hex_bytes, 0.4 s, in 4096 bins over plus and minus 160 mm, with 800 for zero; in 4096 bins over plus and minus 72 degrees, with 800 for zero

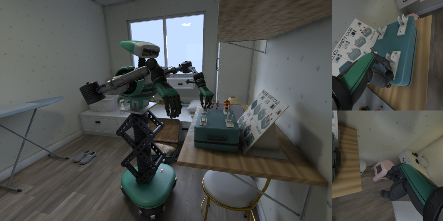R 17 218 651, 1 100 0, 57 0 -82, 42, tips 15 18 125, 21 75 125, 4 76 125, -12 76 122, -28 78 109. L 255 319 1066, -1 100 1, -42 -1 91, 14, tips 20 -34 123, 24 -61 124, 5 -63 124, -11 -43 56, -22 -42 51. Base. Camera 1336, -1 30 95, 100 4 0

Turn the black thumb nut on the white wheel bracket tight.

8008008008008008008FA8008008008008008008008008008008008008008008007FF8097FA804808B5CFFF7E9805802800800800800800800800800800800800800800800800
